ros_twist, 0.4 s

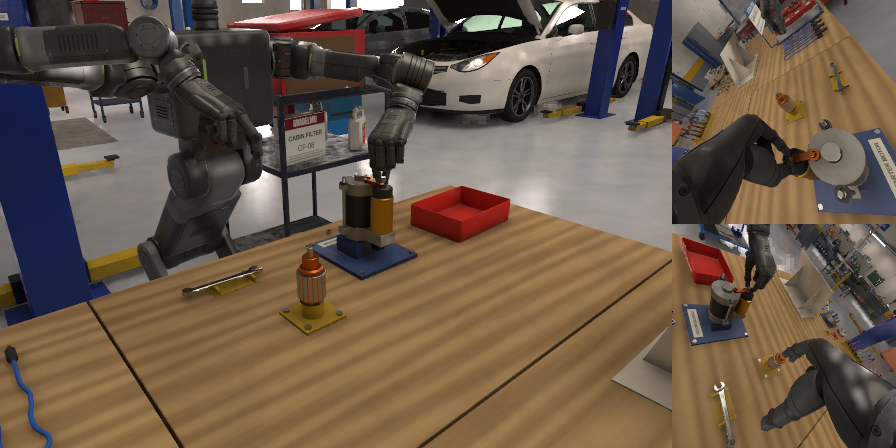R 402 -246 1082, 0 0 -100, 86 50 0, 94, tips 15 -8 124, 24 101 126, 7 102 125, -10 40 66, -21 39 59. L 529 40 1003, 0 1 -100, -20 98 1, 0, tips 13 -36 124, 17 -58 126, 6 -44 68, -10 -40 61, -21 -40 55. Base. Camera 1147 -740 1312, -64 66 -39, 72 69 -2

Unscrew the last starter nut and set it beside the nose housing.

right_twist: {linear: {x: 0.000, y: 0.000, z: 0.000}, angular: {x: 0.00, y: 0.00, z: 0.00}}
right_gripper: {position: 0.095}
right_thumb: {thumb_x: 0.000, thumb_y: 0.000, thumb_z: 0.000}
right_index: {index_x: 0.000, index_y: 0.000, index_z: 0.000}
right_middle: {middle_x: 0.000, middle_y: 0.000, middle_z: 0.000}
right_ring: {ring_x: 0.000, ring_y: 0.000, ring_z: 0.000}
right_little: {little_x: 0.000, little_y: 0.000, little_z: 0.000}
left_twist: {linear: {x: 0.000, y: -0.001, z: 0.000}, angular: {x: 0.01, y: 0.00, z: 1.59}}
left_gripper: {position: 0.000}
left_thumb: {thumb_x: 0.000, thumb_y: 0.000, thumb_z: 0.000}
left_index: {index_x: 0.000, index_y: 0.000, index_z: 0.000}
left_middle: {middle_x: 0.000, middle_y: 0.000, middle_z: -0.006}
left_ring: {ring_x: 0.000, ring_y: -0.001, ring_z: -0.003}
left_little: {little_x: -0.001, little_y: -0.002, little_z: -0.006}
cmd_vel: {linear: {x: 0.000, y: 0.000}, angular: {z: 0.000}}
